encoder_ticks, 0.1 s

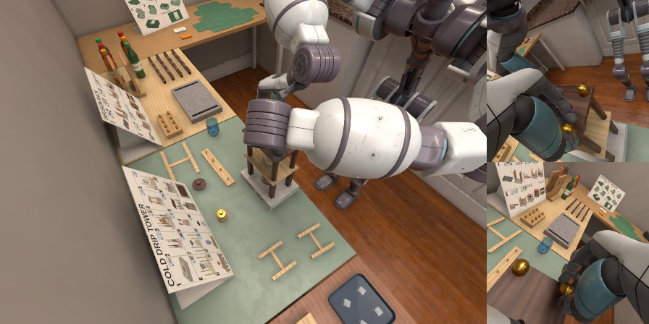R joints 145 23 -119 103 102 -105 158, 674 -106 329, 0 0 -100, 0 -100 0, 14, tips 21 41 152, 34 77 155, 8 73 153. L joints 118 23 -86 66 128 -98 -91, 760 30 328, 0 -1 -100, 76 65 0, 15, tips 22 -40 152, 33 -75 153, 9 -76 154. Torso joints 469. Base. Camera 1063 317 861, -31 -49 -82, -81 58 -4
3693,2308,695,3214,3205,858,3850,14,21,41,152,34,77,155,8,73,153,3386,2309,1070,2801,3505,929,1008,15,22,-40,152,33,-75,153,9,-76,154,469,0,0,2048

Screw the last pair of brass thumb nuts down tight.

3697,2313,698,3227,3185,864,3820,1,21,40,152,35,77,155,8,74,153,3387,2319,1072,2814,3505,950,1040,11,22,-39,152,33,-76,153,9,-77,154,469,0,0,2048
